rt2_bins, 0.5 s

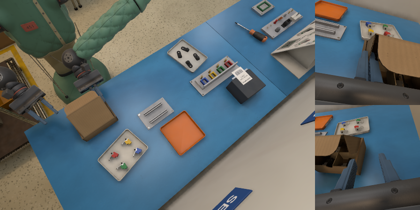R 687 -167 1010, 86 22 -45, 26 -97 2, 44. L 738 35 982, 93 0 -36, 0 -100 0, 1. Base. Camera 1102 26 1692, -27 24 -93, 61 79 3

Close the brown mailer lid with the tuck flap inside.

0 134 130 156 116 159 192 152 128 128 128 128 128 128 254 128 128 128
